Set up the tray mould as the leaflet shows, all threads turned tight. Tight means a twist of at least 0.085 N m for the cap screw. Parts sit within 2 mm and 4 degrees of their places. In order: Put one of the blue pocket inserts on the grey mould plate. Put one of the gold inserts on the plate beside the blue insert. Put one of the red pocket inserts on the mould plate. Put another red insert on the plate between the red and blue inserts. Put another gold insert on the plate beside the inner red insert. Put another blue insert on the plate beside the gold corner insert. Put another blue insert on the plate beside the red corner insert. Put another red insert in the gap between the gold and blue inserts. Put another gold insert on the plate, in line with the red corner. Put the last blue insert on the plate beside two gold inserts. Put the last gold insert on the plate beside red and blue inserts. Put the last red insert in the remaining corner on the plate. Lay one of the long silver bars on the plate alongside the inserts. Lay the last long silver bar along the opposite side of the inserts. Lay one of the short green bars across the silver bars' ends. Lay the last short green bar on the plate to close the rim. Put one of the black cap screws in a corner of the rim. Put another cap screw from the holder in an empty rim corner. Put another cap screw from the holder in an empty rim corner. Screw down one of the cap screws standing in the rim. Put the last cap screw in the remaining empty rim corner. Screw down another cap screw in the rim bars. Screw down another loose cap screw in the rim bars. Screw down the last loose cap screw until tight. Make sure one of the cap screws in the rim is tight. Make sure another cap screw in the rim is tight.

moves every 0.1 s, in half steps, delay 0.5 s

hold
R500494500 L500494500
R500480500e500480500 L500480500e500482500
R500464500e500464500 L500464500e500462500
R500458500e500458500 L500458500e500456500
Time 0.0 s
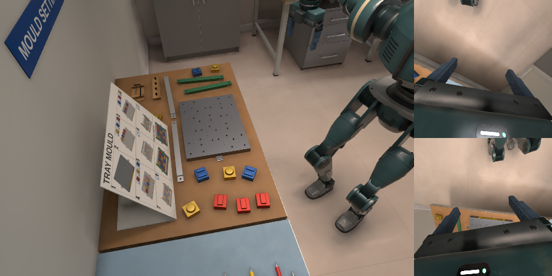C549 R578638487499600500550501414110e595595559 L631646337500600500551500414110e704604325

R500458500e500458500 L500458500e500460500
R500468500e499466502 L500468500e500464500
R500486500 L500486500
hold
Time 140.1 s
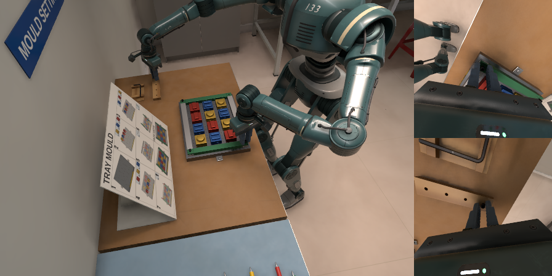C549 R422700526499600499436500577009e488629559 L522695416500600499413500451009e582640371

R504460498 L498500503503594500500
R523448487 L498500506503612500500
R547448479 L499500504502614501500
R572460468 L499500504502616501500
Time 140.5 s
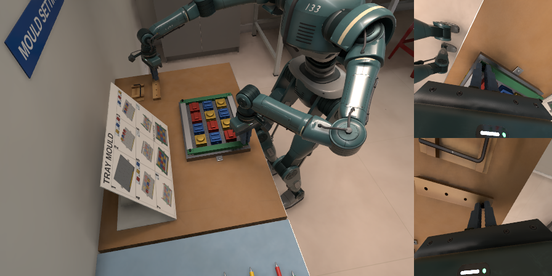C549 R422700526499600499436500577009e488629559 L522695416500600499412500453008e582640371

R591478460 L501500506502616501500
R599490456 L501500506502618501500e494480495
R599494456 L502500504502616501500
R603496454 L502500504502616501500
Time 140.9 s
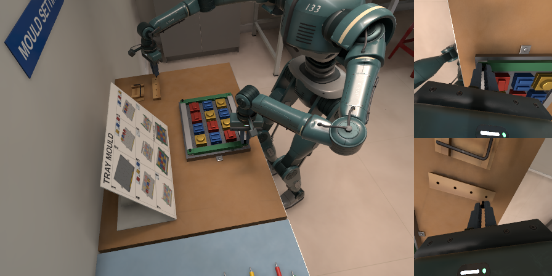C549 R427690523498600499436500577009e490625567 L521695416500600500404500529008e581637370

R601496453 L502500504502616501500
R601496453 L503500502501618498500
R600496455 L503500502500616500500
R600496455e492500484 L502500501500616500500
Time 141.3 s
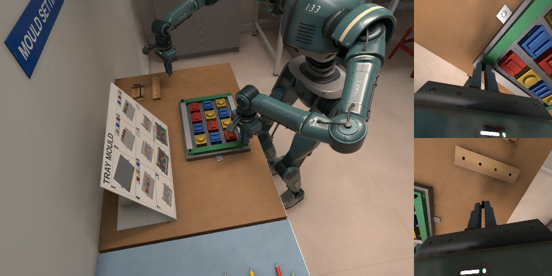C549 R451686513498600499436500577009e493624576 L521695416500600500472500596008e579633369

R600496455501500498500 L502500501500616500500
R600496455 L503500500500616500500e494482498
R600496455 L501500498500618500500
R595496455 L501500498500616500500
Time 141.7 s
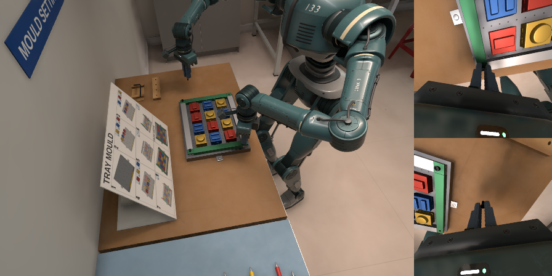C549 R471685504498600499437500577009e494625577 L521695417500600500548500588008e579630369

R586500459 L500500500500614500500
R576506466 L498500499500616500500
R557512474 L498500499502614501500
R534520483 L498500499500618503500
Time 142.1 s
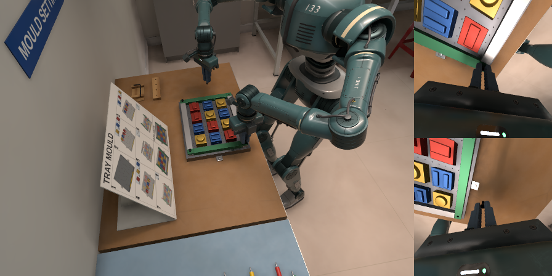C549 R496684493499600499436500577009e491627570 L522695417500600500600500508008e578627368

R512524494500498497500 L497500500500616503500e497482498
R503518500 L497500500500614500500
R500510500500500500500 L497500500500614500500
L496500502500616503500
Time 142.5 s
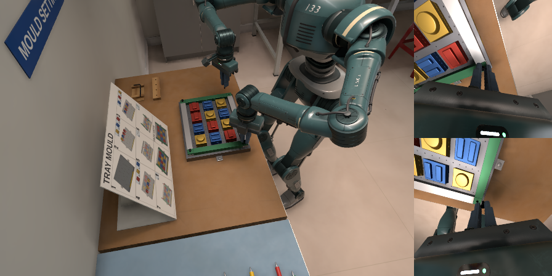C549 R510685487499600499437500577009e489631559 L522695417501600500577500436008e577625368

L496500502500608503500
R499502502 L496500502502566501500
L498500503502522501500
hold
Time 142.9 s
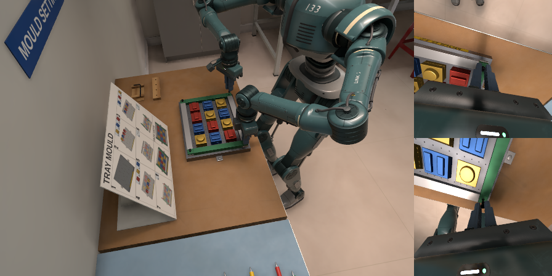C549 R512689486500600499436501577009e489633558 L522695416501600500499500400008e576622368

hold
hold
R497504500
R497506500
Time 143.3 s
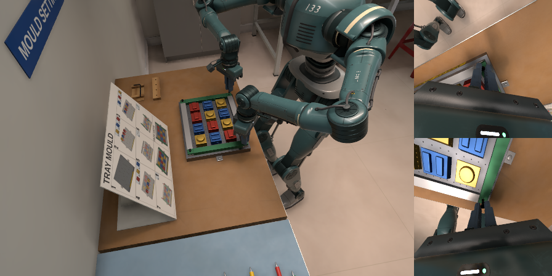C549 R512689486500600499436501577009e489633559 L522695416501600500449500414008e575621368

R498506499
R500508500
R500510500
R500510500
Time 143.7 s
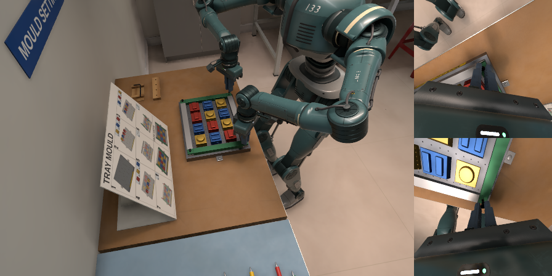C549 R511690486500600499436501577009e489633559 L522695416501600500449500414008e575621368

R500510500
R500510500
R500512500
R500512500
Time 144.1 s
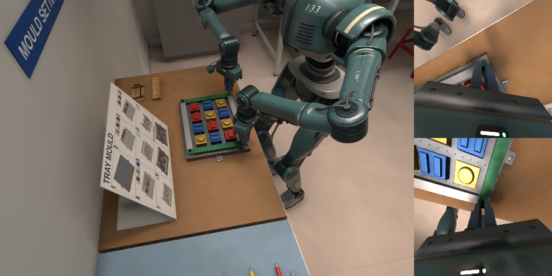C549 R511691486500600499436500577009e490634559 L522695416501600500449500414008e575621368

R499510502
R499508502
hold
R499504502
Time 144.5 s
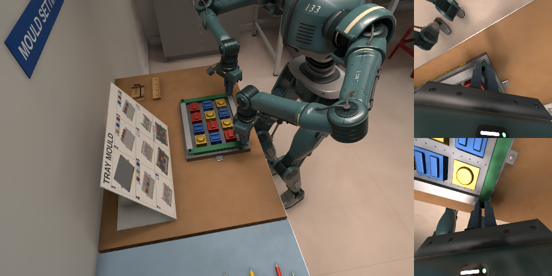C549 R511694486500600499436501577009e490635559 L522695416501600500449500414008e575621368

hold
hold
L500500500500500500500
hold
hold
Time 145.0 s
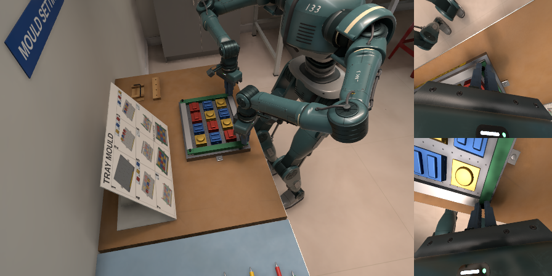C549 R511695486500600499436501577009e490636559 L522695416501600500449500414008e575621368

hold
R499500502500548500500 L498500503502450501510
R499498502500594500500 L496500505502402501509
R499498502500610500500 L497498500500386500500
R499498502500610500500 L500500500500384497500
R499498502502610501500 L500500500501384498500
R499498502502612501500e508518499 L500500500500384500500e503506500
R499498502500610500500 L500500500498384499500
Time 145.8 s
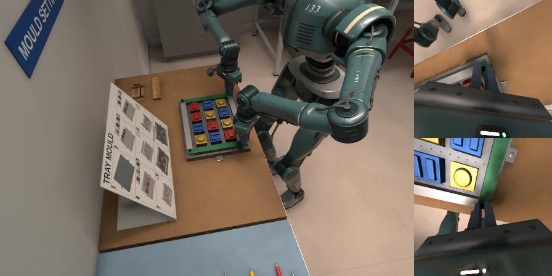C549 R511695486500600499457501590009e491638559 L522695417500600500473500404017e576622368

R499498502501602498500 L499500502500384500500
R499498502501564498500 L500500500500384500500
R499498502502524501500 L502500501500384500500
L502500501500386500500
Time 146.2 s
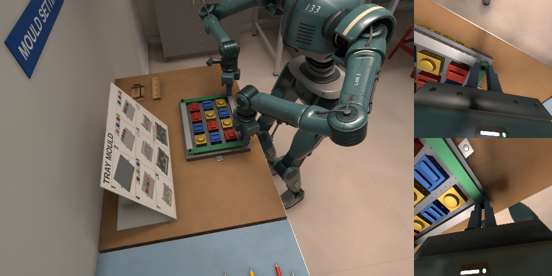C549 R511695486500600498549502587009e494643560 L521695417500600500566500425017e577624368

L500500500501384498500e500508503
L500500500501384498500
L499500502498382499500
L500500500498386499500
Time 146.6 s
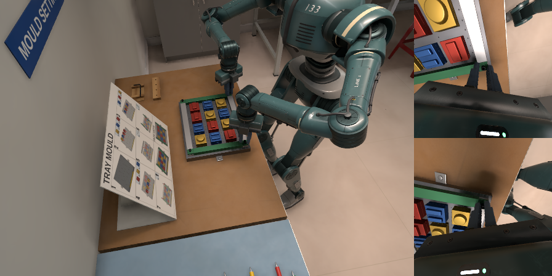C549 R511695486500600498584501554009e496647560 L521695417500600500600500492017e578627368

L500500500500386500500
L500500500500384500500
L500500500498386499500
L500500500500386500500e502510504
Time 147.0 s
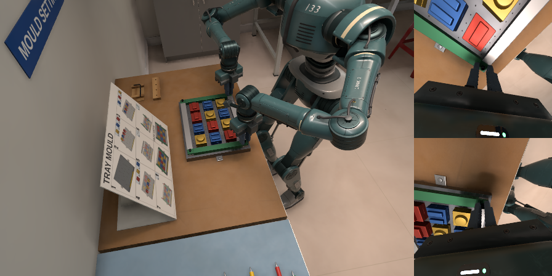C549 R511695486500600499585501553009e496647560 L521695417500600501569499573017e578630369

L500500500500384500500
L500500500501382498500
L500502500501386498500
L500502500498384499500
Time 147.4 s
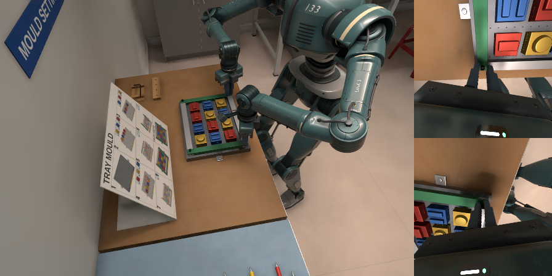C549 R511695486500600499585501553009e496647560 L521695417500600500488500599017e580634369

L500500500498386499500e502512504
L499498502500384500500
L500500500500392500500
L502500501500436500500
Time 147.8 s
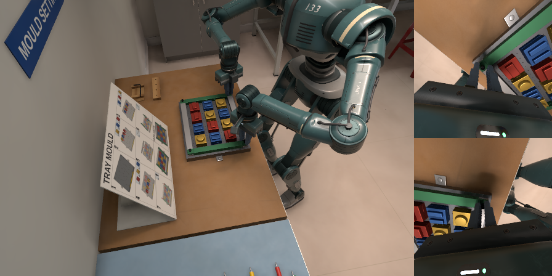C549 R511695486500600499585501553009e496647560 L521695417500600501415499553017e581637370

L500500503500476500500
hold
L500500500
R500500500500500500500
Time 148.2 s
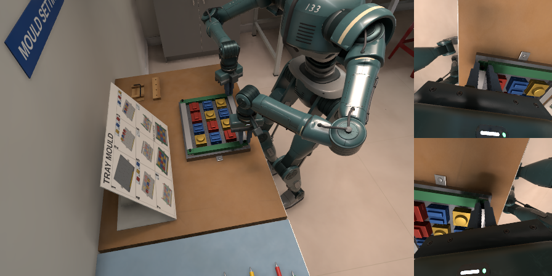C549 R511695486500600499585501553009e496647560 L521695417500600500405500469017e582640371

hold
hold
hold
R499498502500450500510 L500500500500550500483
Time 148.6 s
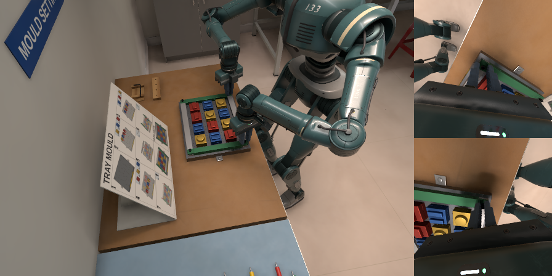C549 R511695486500600499585501553009e496647560 L521695417500600500413500451017e582641371

R499498502500402500509 L500500500500598500500
R500498500500386500500 L500500500500612500500
R502498501500384500500 L498500499500616500500
R500500500500386500500 L498500499500614500500
R500500500498384499500e487470497 L498500499502616501500
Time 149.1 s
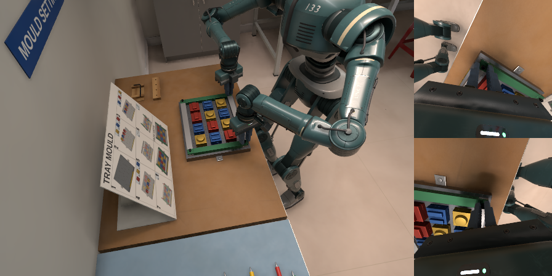C549 R511695486500600499582501558009e495646560 L521695417500600500410500456017e582640371

R498500499498386499500 L497500500502614501500
R500500500500386500500 L497500500500614503500
R500500500500384500500 L497500500500616503500
R500500500498384499500 L497500500500616503500e494478495
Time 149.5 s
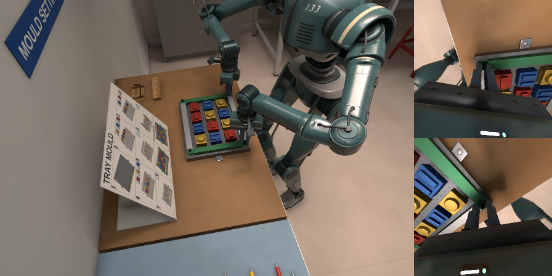C549 R511694486500600499509501600018e492641559 L522695417500600500408500540008e580637370

R500500500498386499500 L497500500502614501500
R499500502500384500500e490472497 L496500502502616501500
R498500499500384500500 L496500502502616501500
R498500499500386500500 L498500503502614501500
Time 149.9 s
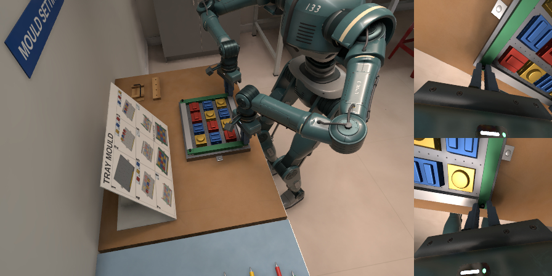C549 R512695486500600499428500570018e490635558 L522695417501600500473500596008e580634369

R500500500498384499500 L498500503503616502500
R500500500498384499500 L498500503503616502500
R500500500500386500500e492474494 L498500503502616501500
R500500500500386500500 L499500504502616501500
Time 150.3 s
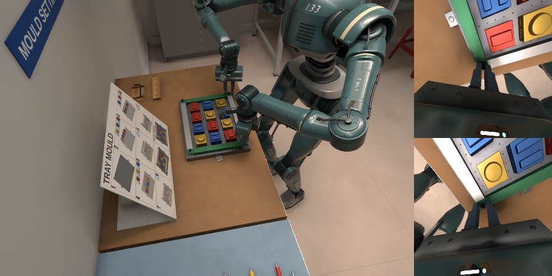C549 R511695486500600499401500489018e488629557 L522695416501600500557500582008e578630369

R500500500500384500500 L499500504502616501500
R499500502500384500500 L499500504502616501500
R500500503500384500500 L499500504502616501500e493482499
R500498500500384500500 L500500503502616501500
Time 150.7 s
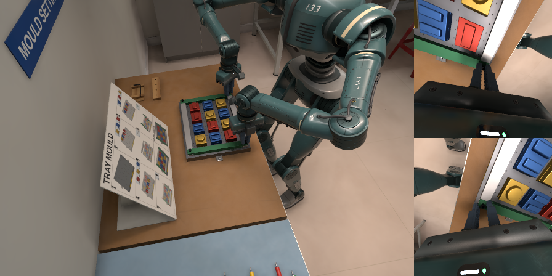C549 R511695486500600499446499416018e487625556 L522695416500600500600500508008e578627368

R500500500500384500500 L500500503502616501500
R500500500500384500500e496478492 L500500503500616500500
R500500500500384500500 L500500503500616500500
R500500500500392500500 L502500501502608501500
